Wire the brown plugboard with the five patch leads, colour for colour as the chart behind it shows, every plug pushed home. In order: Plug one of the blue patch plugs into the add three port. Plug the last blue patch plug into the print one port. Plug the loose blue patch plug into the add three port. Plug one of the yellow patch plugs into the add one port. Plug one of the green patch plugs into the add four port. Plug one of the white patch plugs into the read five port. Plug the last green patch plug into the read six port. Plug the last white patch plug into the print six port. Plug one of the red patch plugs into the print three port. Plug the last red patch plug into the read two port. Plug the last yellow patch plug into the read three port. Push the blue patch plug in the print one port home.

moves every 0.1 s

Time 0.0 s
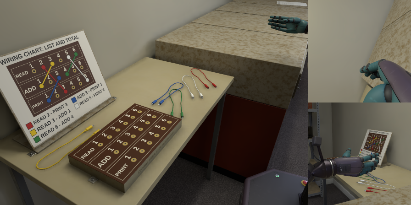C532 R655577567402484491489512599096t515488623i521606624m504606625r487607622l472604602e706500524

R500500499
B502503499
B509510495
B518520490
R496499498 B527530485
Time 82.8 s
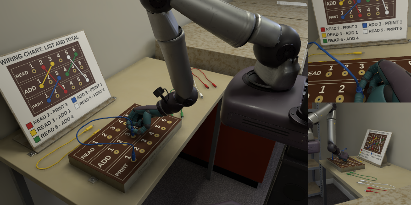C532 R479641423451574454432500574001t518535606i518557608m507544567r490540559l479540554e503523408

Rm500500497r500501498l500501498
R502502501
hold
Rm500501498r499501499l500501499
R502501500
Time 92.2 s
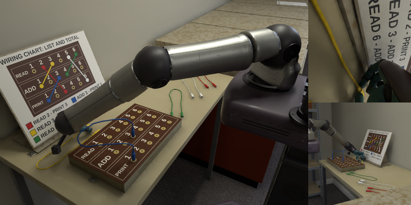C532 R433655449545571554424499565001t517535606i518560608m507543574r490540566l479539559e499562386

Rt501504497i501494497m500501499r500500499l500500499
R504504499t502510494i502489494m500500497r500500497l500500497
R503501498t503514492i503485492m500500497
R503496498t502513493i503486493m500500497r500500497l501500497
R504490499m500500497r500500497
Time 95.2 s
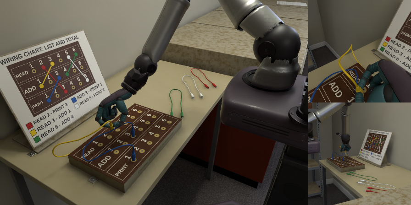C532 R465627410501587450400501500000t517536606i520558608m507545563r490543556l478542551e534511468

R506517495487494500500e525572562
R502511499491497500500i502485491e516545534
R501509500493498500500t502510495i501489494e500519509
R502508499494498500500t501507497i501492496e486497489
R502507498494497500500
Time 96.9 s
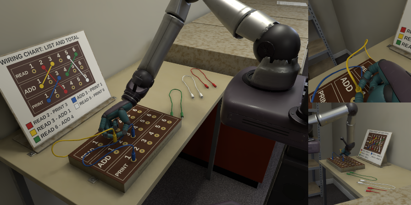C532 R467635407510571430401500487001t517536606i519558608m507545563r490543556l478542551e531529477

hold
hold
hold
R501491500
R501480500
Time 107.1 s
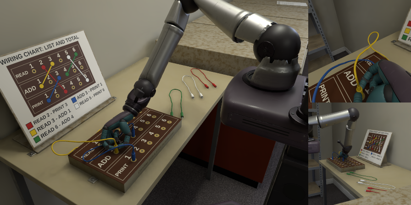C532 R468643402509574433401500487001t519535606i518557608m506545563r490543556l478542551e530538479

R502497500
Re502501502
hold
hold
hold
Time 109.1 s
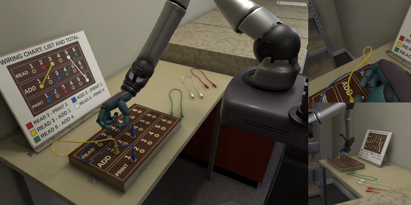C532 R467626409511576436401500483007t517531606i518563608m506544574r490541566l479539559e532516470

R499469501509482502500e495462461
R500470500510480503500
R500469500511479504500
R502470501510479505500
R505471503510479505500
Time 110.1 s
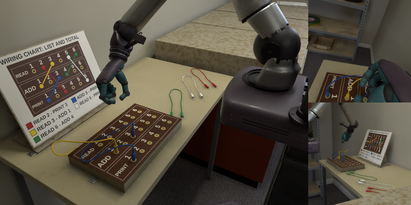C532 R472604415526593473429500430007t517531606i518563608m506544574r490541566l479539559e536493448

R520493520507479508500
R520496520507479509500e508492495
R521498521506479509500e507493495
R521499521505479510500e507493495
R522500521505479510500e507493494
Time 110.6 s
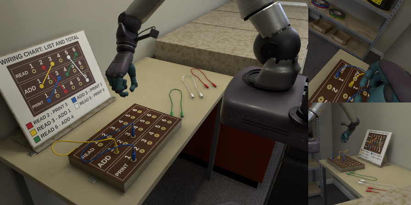C532 R480603424519598490455500411007t517531606i518563608m506544574r490541566l479539559e541490446

R521500521504479510500e507494496
R521500521504479510500
R521501522503479511500e507496500
R522501522502479511500e507496500
R522502522501479511500
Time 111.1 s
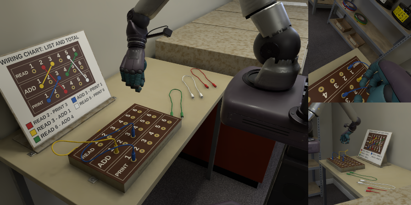C532 R489603434504600499485500401007t517531606i518563608m506544574r490541566l479539559e544487445

R522502522501479511500e506498503
R522503522500479511500e505499502
R521503522499480511500
R521503522498480511500
R521504523498479511500e501502506
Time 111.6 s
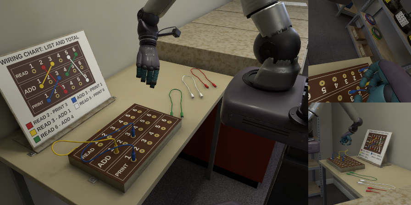C532 R497604444487599497516500401007t517531606i518563608m506544574r490541566l479539559e547486447

R521506523497479511500e497503505
R521508522497479510500e493505504
R519510522496479510500e492508508
R519512522496479510500e489511508
R518515521495479510500e484513508
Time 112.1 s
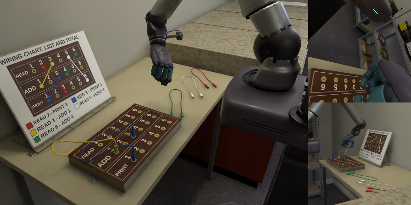C532 R505608453473595486547500412007t517531606i518563608m506544574r490541566l479539559e545489450

R517517519494479509500e479516507
R515519518494479509500e476520507
R514521518493479508500e474523507
R514522517493479508500e472526507
R513523515492479507500e470529506
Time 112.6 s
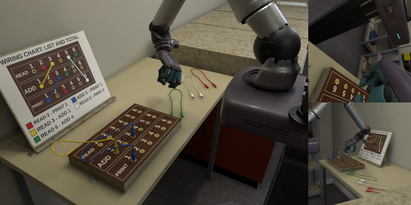C532 R511616461468589467572500431007t517531606i518563608m506544574r490541566l479539559e535497453

R511524514492479507500e469532505
R509526513491480506500e468535504
R508527512491480506500e467539503
R508527511490479505500e468541501
R507527510490479505500e468543498
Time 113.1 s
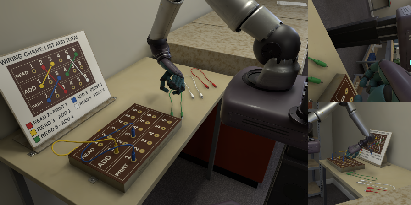C532 R515627466474580446590500456007t517531606i518563608m506544574r490541566l479539559e522513455

R506528509490479504500e469546496
R505529508490479503500e471548494
R504529507490480503500e473550492
R503528506492483502500e477547491
R504527505494488501500e482542492
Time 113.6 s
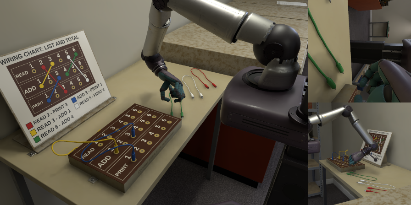C532 R518639469490569428599500486007t517531606i518563608m506544574r490541566l479539559e509533453

R504524504497493501500e488534496
R504519503e492525496
R502513502
R502508501
hold
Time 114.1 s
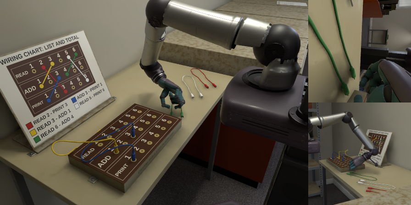C532 R519647470494567426600500492007t517531606i518563608m506544574r490541566l479539559e506544451

hold
R501500500
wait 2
R500505500
R500510500
R500517500501499500500
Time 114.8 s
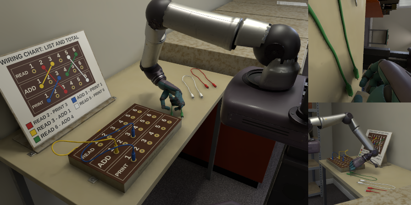C532 R519650470494567426600500492007t517531606i518563608m506544574r490541566l479539559e506545452

R500519501e496520498
R501516500e495519495
R501511500e495517494
R501505500500500500500
hold
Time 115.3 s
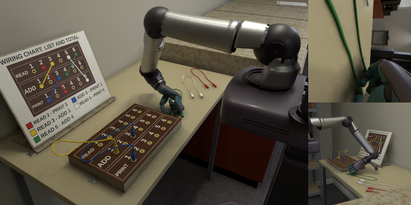C532 R519655470494567426600500493007t517531606i518563607m506544574r490541566l479539559e504552450

hold
hold
R501504500t501504500i501495500
R501506500
hold
Ri501496501
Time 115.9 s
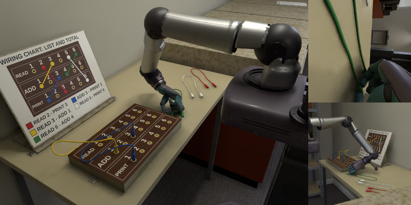C532 R519655470495567426600499492003t517535606i518562607m506544574r490541566l479539559e504553450

R499506500t501502501
Rt501497501i501495501
hold
hold
R499504500i500497500
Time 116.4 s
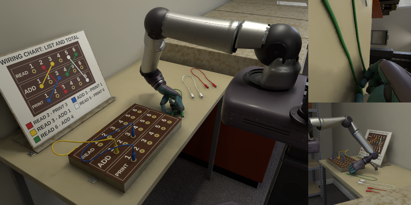C532 R519655470495568427600499492004t517533606i518561608m506544574r490541566l479539559e504553450

R498502500t501505498i501495498m500500499r500500499
R499500500t502511495i502489495m500500497r500500497l500500498
R499497500t502516492i503485492l501500497
R500493499t502513493m500500497r500500497
R501489499500501500500t502515492i503486492m500500497r500500497l501501497
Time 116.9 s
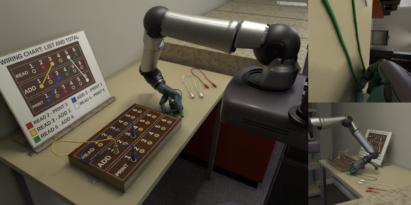C532 R518654470494568426600500492000t517536606i519558607m506544570r490541562l479539556e504552450

R502485498502504500500t502511494i502490494m500500497r500500497
R502482498504508500500t501506497i501494497m500500497r500500497l500500498
R501480498507514499500m500500497r500500497l500500498
R501480498509518498500m500500497l500500498
R501480497510520497500m500500497r500501498l500501498
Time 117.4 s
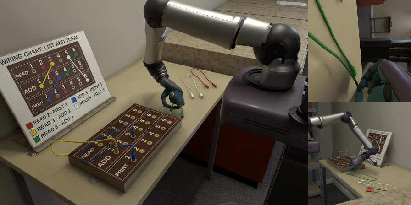C532 R518647470483574435597500475000t518536606i518558608m507544565r490540558l479540553e504543448

R501480496510521497500
R500480495509521497500m500501498r499501498l500501499
R500480496509521496500
R499480495509521495500
R499481495509521494500r500502499l500501499
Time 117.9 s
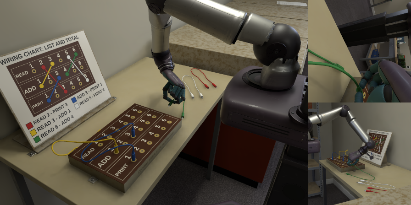C532 R517639468471583452586500449001t518536606i518558608m506545563r490542556l478541551e506531444

R498481494509521494500
R498481494508522493500
R497481494507521493500
R497481494507521492500
R497482494506521492500
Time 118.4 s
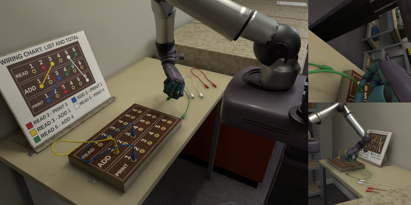C532 R516631467469592475562500422001t518536606i518558608m506545563r490543556l478542550e507522437

R496482493506521492500
R495482492505521491500
R494483491505521491500
R492484491504521490500
R492485491504521490500
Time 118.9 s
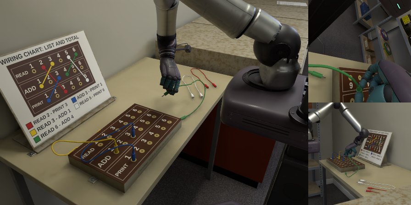C532 R513624464477597491534500406001t518536606i518558608m506545563r490543556l478542550e508515429

R491486490503521490500
R490487489502521490500
R489489488502521490500e500496480
R488491488501522490500
R487493487500521490500
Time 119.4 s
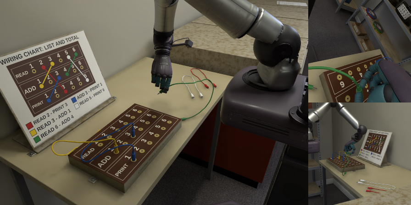C532 R508619459491600500502500400001t518536606i518558608m506545563r490543556l478542550e509512420

R487494488500521490500
R487496488499521490500
R487497487498521490500
R487498487497521490500
R486499488497521490500
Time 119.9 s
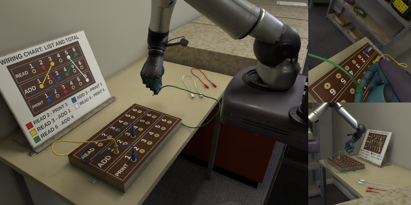C532 R502618453507600497471500404001t518536606i518558608m506545563r490543556l478542550e509512415

R487501489496521490500
R487503489496521490500
R488505489495521491500
R488506489494521492500
R489507490494521492500e495509499
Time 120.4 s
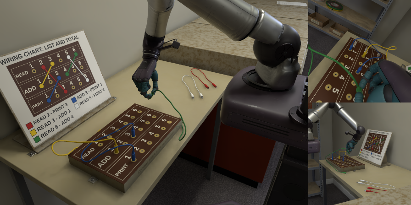C532 R497619449518598488445500417001t518536606i518558608m506545563r490543556l478542550e507514413

R490508491493522492500e495510500
R490510491493521492500
R491511491492521493500
R491512492492521494500
R492513493491522494500
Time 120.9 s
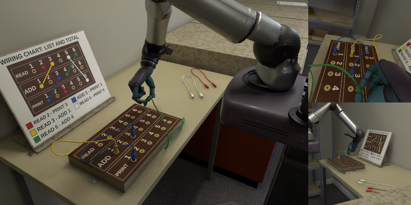C532 R492624443523592468419500441001t518536606i518558608m506545563r490543556l478542550e505518415

R493514494491522495500t499506497
R494514495491521495500
R495514495491521496500
R495515495490521496500
R496515495490521497500
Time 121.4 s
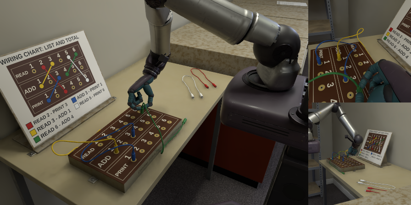C532 R488630440516584449404500470001t516536606i518559608m506545563r490543556l478542550e503522420

R497516495489521498500
R498514497490521499500e496512514
R499511498490521499500e497511513
R500508499492517499500
R501505499494513500500
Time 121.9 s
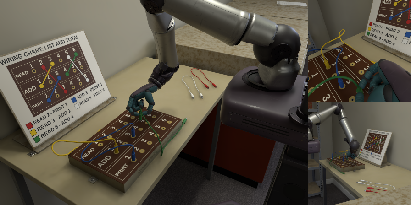C532 R487635438500576435400500500001t516536606i518559608m506545563r490543556l478542550e502527426

R501502500
hold
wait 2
R501501497498500500500
R502503493497500499500
R503505489496500498500
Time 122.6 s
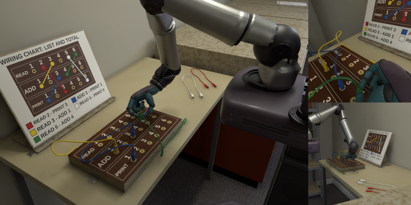C532 R487636437498573432400500504001t516536606i518559608m506545563r490543556l478542550e502528427

R503504487496500498500
R502503488
R502502491
R502502496
R502503499
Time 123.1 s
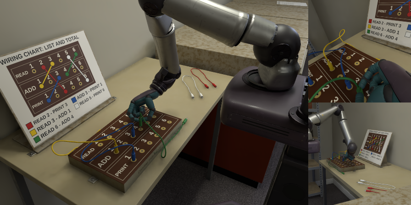C532 R487638432499571430400502504001t516536606i518559608m506545563r490543556l478542550e502529426

R501504500
R501504500t502505497i502493496
hold
hold
Rt501507497i501493496
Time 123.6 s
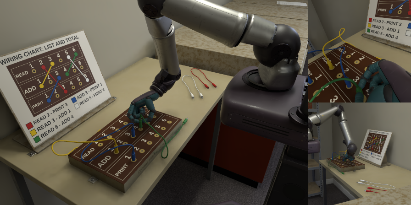C532 R487639432499571430400502504001t517536606i519558607m506545563r490543556l478542550e501530427

hold
hold
R501501501
R501502501
R501504501
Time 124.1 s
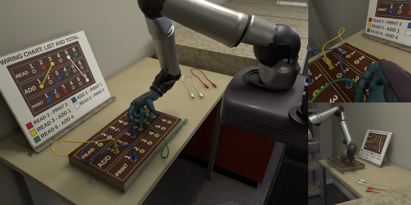C532 R487640433499571430400502504001t517536606i520558607m506545563r490543556l478542550e501530427

R501506500i500492496
Rt501509496i501490495
R502504500t501511495i501489494
Rt501513493i502488493
R502501500t501514492i503487492
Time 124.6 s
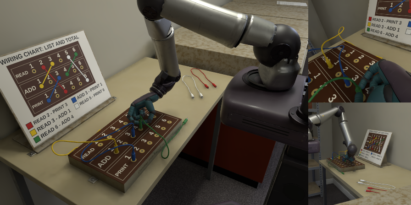C532 R487641433499571430400502504001t518536606i518558607m506545563r490543556l478542550e501532428

Rt501516491i503485491
hold
Rt501513493i502488493
Rt500505498i500495498
R502502500t500499500i500501500
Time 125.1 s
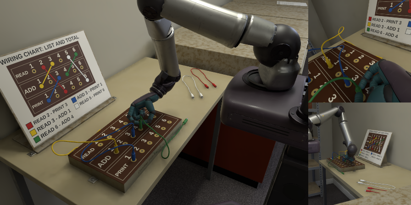C532 R487641433499571430400502504001t518536606i518558607m506545563r490543556l478542550e501532428

Rt500496501i500503500
Rt500495501i499505500
R501498499502500501500
R500496499505500502500t500498499m500499504r500499502l500499501
R500495499505500502500t500499499i500501500m500498507r500498506l501498505
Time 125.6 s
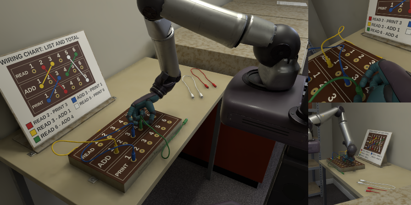C532 R487641433498573431400501504008t518531607i518563608m506544564r490543556l478541551e501531427

Rm500498507r500499504l500499504
Rm500500506r500497504l500500504
Rm500501504r500498504l501499504
Rm500501503l501499504
Rt499504500i500496500r500501504l501499503
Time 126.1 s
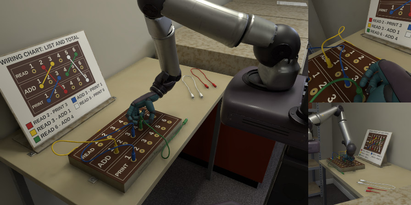C532 R487641432498574433400500504008t518531606i518564608m507544573r490539564l479539558e501530426

R502500500i500495500
R502501499t500504500
Ri500495500
Rt500502500i500495500
Rt500499499i500498499
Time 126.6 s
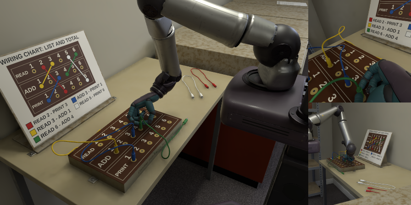C532 R487641432498574433400500504001t517535606i518558608m507544574r490540566l479539559e501530426

Rt501506496i502493495m500500498r500500497l500501498
Rt502512493i503488492m500500497l501500497
Rt502514493i503487492m500500497r500500497l501500497
Ri501486492m500500497r500500497l501500498
R501500500500500501500t502512495i500488493m500500497r500500497l500500498
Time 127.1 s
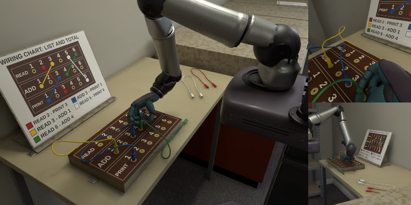C532 R487641432498574433400500504001t517535605i519558608m507544571r490540563l479539556e501530426

Rt503513493i503487492m500500497r500500497l500500498
Rt502515492i503485491m500500497r500500497l500500498
Ri503485490m500500497l500501498
R502502501m500500497r500501497l500501498
Rt502515492m500500497l500501498
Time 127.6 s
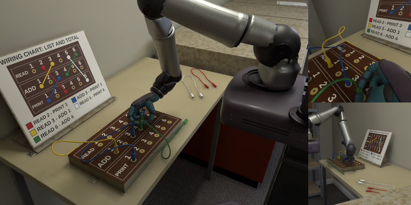C532 R487641432497574433400500504001t518535606i520557608m507544565r490540558l479540553e501531426

hold
Rm500501499r499501499l500501499
hold
hold
R501502501r500502499
R501503501
